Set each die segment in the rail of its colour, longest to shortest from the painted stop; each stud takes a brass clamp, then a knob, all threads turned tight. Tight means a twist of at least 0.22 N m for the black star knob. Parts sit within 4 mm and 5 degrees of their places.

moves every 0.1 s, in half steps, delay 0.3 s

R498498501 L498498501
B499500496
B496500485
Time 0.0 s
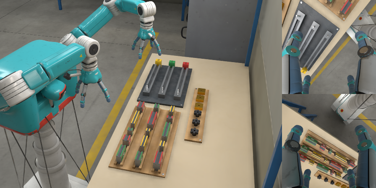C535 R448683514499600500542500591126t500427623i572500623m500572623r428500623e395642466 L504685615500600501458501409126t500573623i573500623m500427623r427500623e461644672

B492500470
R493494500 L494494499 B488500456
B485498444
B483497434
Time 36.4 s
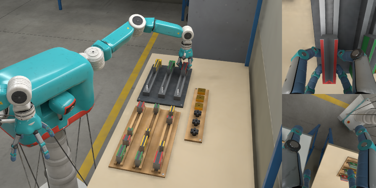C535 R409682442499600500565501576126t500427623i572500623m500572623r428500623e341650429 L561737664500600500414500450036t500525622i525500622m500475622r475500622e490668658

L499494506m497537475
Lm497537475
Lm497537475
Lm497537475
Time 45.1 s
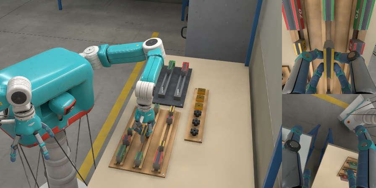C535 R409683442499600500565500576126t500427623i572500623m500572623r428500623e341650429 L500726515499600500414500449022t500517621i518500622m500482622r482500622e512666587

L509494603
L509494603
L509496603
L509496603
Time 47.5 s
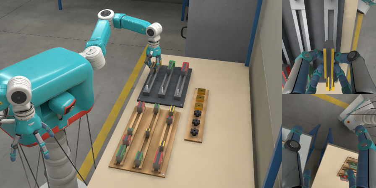C535 R409682442499600500565500576126t500427623i572500623m500572623r428500623e341650429 L514724649499600500414499449022t500517621i518500622m500482622r482500622e448668678

L499524503
L497510499
hold
Lt500478486i465499473m501536472r534499474
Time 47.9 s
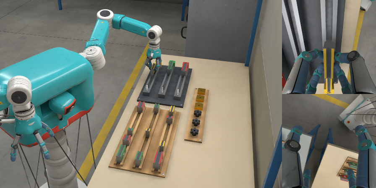C535 R409682442499600500565500576126t500427623i572500623m500572623r428500623e341650429 L514732653499600501414499449022t500517621i518500622m500482622r482500622e448668678

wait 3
L500496500
L502496499
Le501508502
hold
hold
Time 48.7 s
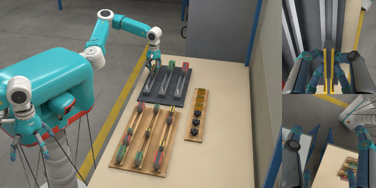C535 R409682442499600500565500576126t500427623i572500623m500572623r428500623e341650429 L514733653499600501414499449022t500517621i518500622m500482622r482500622e448668678

hold
L498498501
L498502504
L496504505499500498500
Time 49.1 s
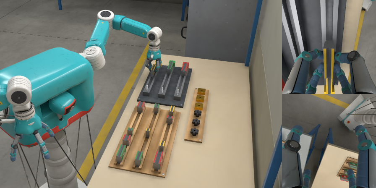C535 R409682442499600500565500576126t500427623i572500623m500572623r428500623e341650429 L515733653499600501414500449022t500517621i518500622m500482622r482500622e448669678

L499504506
L499506503
L498506501
L498506501
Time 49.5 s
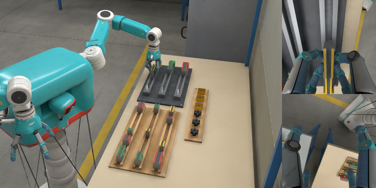C535 R409682442499600500565500576126t500427623i572500623m500572623r428500623e341650429 L514735654500600500414500449022t500517621i518500622m500482622r482500622e447669678

L498506501
L498506501
L498504501e503492498
L499502503e502484496
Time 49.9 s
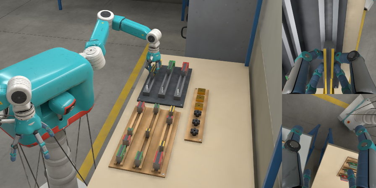C535 R409682442499600500565500576126t500427623i572500623m500572623r428500623e341650429 L514737654500600500414500449022t500517621i518500622m500482622r482500622e448669678

L499500506e502486496
L499498506e501492497
hold
hold
